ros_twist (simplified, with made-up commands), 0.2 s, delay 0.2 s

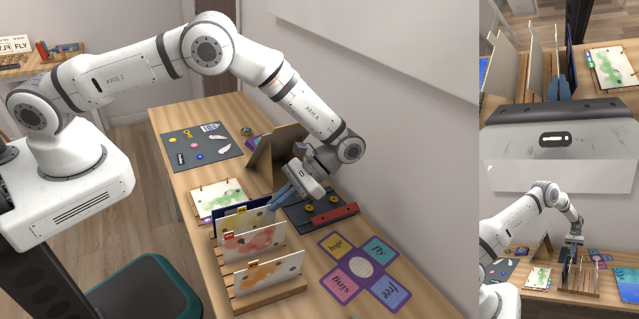R 369 -418 133, -69 33 -64, 41 91 3, 2. Base. Camera -20 -722 669, 53 58 -62, 73 -68 -2

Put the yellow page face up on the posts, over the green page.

twist: {linear: {x: -0.053, y: 0.027, z: 0.206}, angular: {x: 0.00, y: 0.00, z: 0.00}}
gripper: {position: 0.000}
cmd_vel: {linear: {x: 0.000, y: 0.000}, angular: {z: 0.00}}
